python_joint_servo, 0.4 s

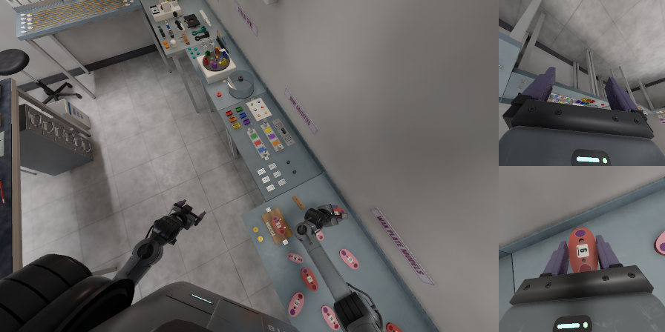R joints 7 18 -49 64 64 -54 -127, 442 -367 88, 40 -67 -62, -86 -51 0, 52. L joints -52 14 0 128 -1 -50 1, 231 292 184, 44 5 -90, 19 97 15, 94. Torso joints 657. Base. Camera 213 18 984, 34 11 -93, 32 -95 0
right.servo_j([0.130, 0.312, -0.861, 1.116, 1.115, -0.948, -2.224])
right.gripper.move(0.052)
left.servo_j([-0.906, 0.246, 0.004, 2.233, -0.010, -0.878, 0.014])
left.gripper.move(0.094)
torso.move(0.657)
base.move(0.000, 0.000, 0.000)

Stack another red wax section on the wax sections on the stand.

right.servo_j([-0.017, 0.595, -1.025, 1.616, 1.069, -0.842, -2.408])
right.gripper.move(0.042)
left.servo_j([-0.906, 0.246, 0.003, 2.232, -0.007, -0.877, 0.012])
